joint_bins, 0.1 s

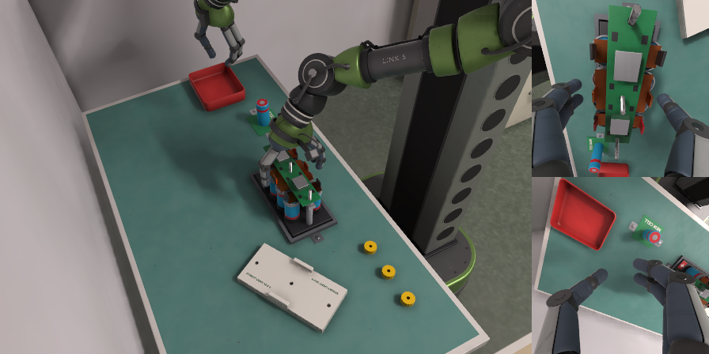R joints 1 -20 103 -36 -62 -115, 363 -285 904, 0 0 -100, -58 82 0, 35, tips 0 -26 145, 12 26 146, -12 26 146. L joints -45 -10 76 -41 -44 -110, 343 33 799, 0 0 -100, 100 0 0, 105, tips 0 62 145, 12 -61 147, -12 -60 147. Torso joints 829. Base. Camera 635 618 1557, -24 -60 -76, -90 43 -6

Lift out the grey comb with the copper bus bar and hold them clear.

128 128 128 128 128 128 72 128 128 128 128 128 128 128 128 128 128 129 126 127 129 129 214 128 128 128 128 128 128 128 128 128 128 128 128 128
